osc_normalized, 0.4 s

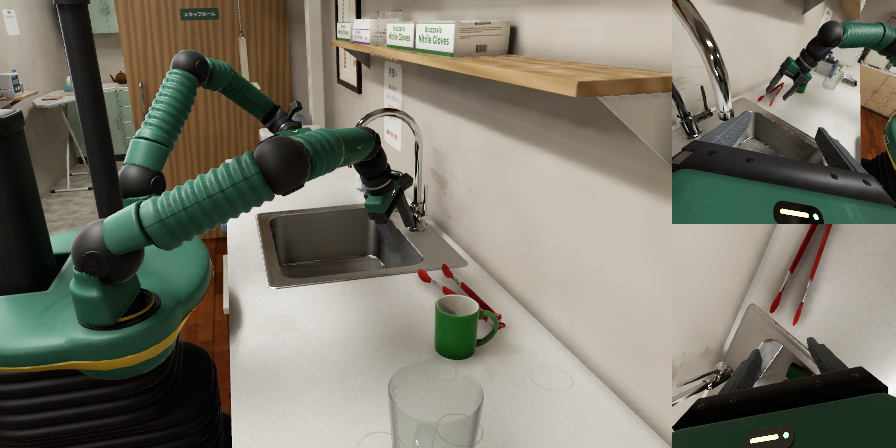R 647 66 1019, 40 17 -90, -60 -70 -40, 78. L 496 321 1136, 38 -83 -40, -91 -42 1, 110. Base. Camera 273 -1043 1499, 18 92 -36, 98 -20 -3

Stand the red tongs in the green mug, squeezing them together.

[0.132, -0.272, 0.047, 0.221, 0.183, -0.362, -0.41, 0.000, 0.000, 0.000, 0.000, 0.000, 0.000, -1.00, 0.000, 0.000, 0.000]
